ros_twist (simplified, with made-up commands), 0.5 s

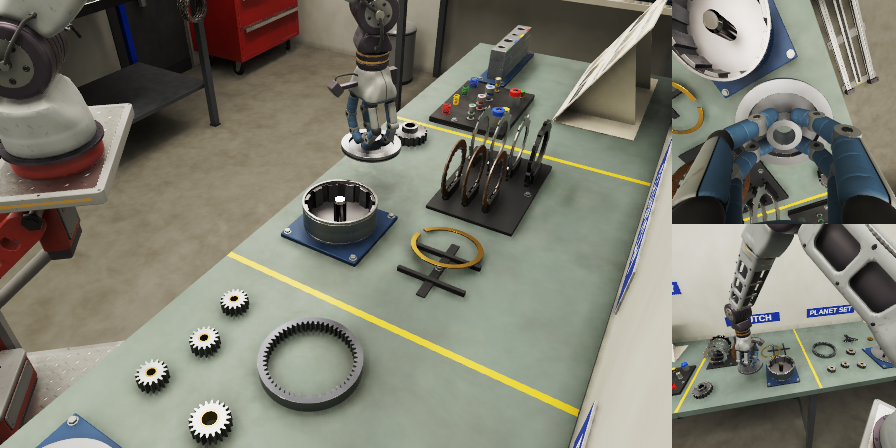R 790 -2 1002, 1 0 -100, -38 93 0, 12, tips 19 -13 145, 18 15 145, -18 19 146, -18 -18 146. Base. Camera 586 -927 1524, 11 78 -62, 99 -15 -1

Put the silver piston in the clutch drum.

twist: {linear: {x: -0.085, y: -0.124, z: -0.004}, angular: {x: 0.00, y: 0.00, z: 0.23}}
gripper: {position: 0.000}
thumb: {thumb_x: 0.000, thumb_y: 0.000, thumb_z: 0.000}
index: {index_x: 0.000, index_y: 0.000, index_z: 0.000}
middle: {middle_x: 0.000, middle_y: 0.000, middle_z: 0.000}
ring: {ring_x: 0.000, ring_y: 0.000, ring_z: 0.000}
cmd_vel: {linear: {x: 0.000, y: 0.000}, angular: {z: 0.000}}
